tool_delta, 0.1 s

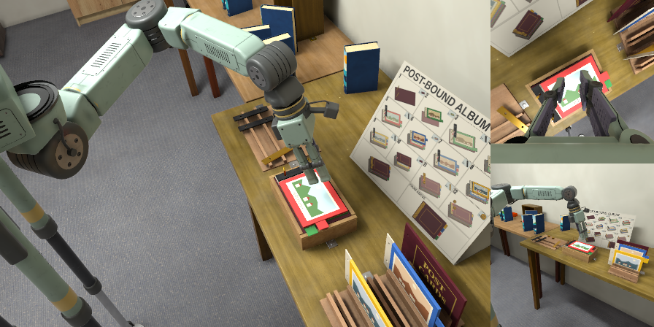R 45 697 644, 28 94 -19, -18 -15 -97, 26. Camera 817, -11 71 70, 99 15 0

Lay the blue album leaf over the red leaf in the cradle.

R520525512483505525500
